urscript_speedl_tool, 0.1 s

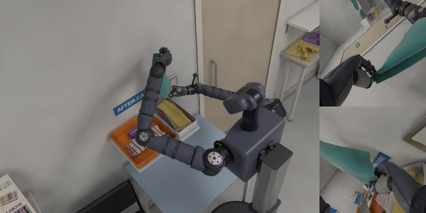R -103 1242 1310, -53 -24 -81, -84 1 54, 0, tips 16 41 123, 21 57 125, 4 56 125, -12 52 121, -27 54 110. L -127 948 1319, -46 10 88, -88 -21 -43, 2, tips 15 -42 121, 21 -58 124, 4 -60 125, -13 -56 122, -28 -58 109. Base. Camera 1763, -9 71 70, 99 13 0

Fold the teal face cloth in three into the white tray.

speedl(in_tool([0.018, -0.004, -0.006, 0.00, -0.16, -0.01]), a=5) # right
rq_move(255) # right
set_thumb([0.000, 0.000, 0.000]) # right
set_index([0.000, 0.000, 0.000]) # right
set_middle([0.000, 0.000, 0.000]) # right
set_ring([0.000, 0.000, 0.000]) # right
set_little([0.000, -0.009, 0.000]) # right
speedl(in_tool([0.007, 0.021, -0.010, 0.00, 0.00, 0.00]), a=5) # left
rq_move(255) # left
set_thumb([0.000, 0.000, 0.000]) # left
set_index([0.000, 0.000, 0.000]) # left
set_middle([0.000, 0.000, 0.000]) # left
set_ring([0.000, 0.000, 0.000]) # left
set_little([0.000, 0.000, 0.000]) # left
set_base([0.000, 0.000, 0.00])
